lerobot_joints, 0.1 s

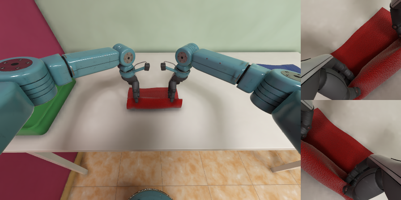R joints 88 20 -84 67 82 -84 49, 550 -104 846, -60 9 -79, 79 0 -61, 3, tips 16 40 123, 21 57 124, 4 58 123. L joints 95 14 -97 62 92 -78 51, 551 68 844, -61 -9 -79, -79 0 61, 11, tips 17 -35 124, 21 -61 125, 4 -61 125. Torso joints 243. Base. Head 0 50. Camera 171 0 1293, 64 0 -77, 0 -100 0
{"right_j1.pos": 88.2, "right_j2.pos": 20.3, "right_j3.pos": -83.7, "right_j4.pos": 67.0, "right_j5.pos": 81.7, "right_j6.pos": -84.5, "right_j7.pos": 49.1, "right_grip.pos": 3, "right_thumb_x.pos": 15.8, "right_thumb_y.pos": 39.8, "right_thumb_z.pos": 122.7, "right_index_x.pos": 21.1, "right_index_y.pos": 57.3, "right_index_z.pos": 124.1, "right_middle_x.pos": 4.0, "right_middle_y.pos": 58.1, "right_middle_z.pos": 123.2, "left_j1.pos": 94.7, "left_j2.pos": 13.9, "left_j3.pos": -96.6, "left_j4.pos": 61.8, "left_j5.pos": 92.1, "left_j6.pos": -78.0, "left_j7.pos": 50.9, "left_grip.pos": 11, "left_thumb_x.pos": 16.9, "left_thumb_y.pos": -35.2, "left_thumb_z.pos": 123.8, "left_index_x.pos": 20.7, "left_index_y.pos": -61.1, "left_index_z.pos": 125.1, "left_middle_x.pos": 4.1, "left_middle_y.pos": -61.0, "left_middle_z.pos": 124.8, "t1.pos": 243.1, "forward.pos": 0.0, "left.pos": 0.0, "turn_left.pos": 0.0, "pan.pos": -0.1, "tilt.pos": 50.0}

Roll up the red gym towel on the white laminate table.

{"right_j1.pos": 88.1, "right_j2.pos": 15.4, "right_j3.pos": -83.5, "right_j4.pos": 55.8, "right_j5.pos": 83.9, "right_j6.pos": -86.8, "right_j7.pos": 43.1, "right_grip.pos": 0, "right_thumb_x.pos": 17.0, "right_thumb_y.pos": 49.9, "right_thumb_z.pos": 118.9, "right_index_x.pos": 20.2, "right_index_y.pos": 50.7, "right_index_z.pos": 122.0, "right_middle_x.pos": 4.0, "right_middle_y.pos": 57.2, "right_middle_z.pos": 122.9, "left_j1.pos": 93.2, "left_j2.pos": 8.9, "left_j3.pos": -95.5, "left_j4.pos": 49.8, "left_j5.pos": 94.9, "left_j6.pos": -81.2, "left_j7.pos": 43.6, "left_grip.pos": 0, "left_thumb_x.pos": 16.9, "left_thumb_y.pos": -49.2, "left_thumb_z.pos": 118.9, "left_index_x.pos": 20.9, "left_index_y.pos": -51.9, "left_index_z.pos": 122.2, "left_middle_x.pos": 4.2, "left_middle_y.pos": -57.8, "left_middle_z.pos": 123.7, "t1.pos": 243.0, "forward.pos": 0.1, "left.pos": 0.0, "turn_left.pos": 0.0, "pan.pos": -0.1, "tilt.pos": 50.0}
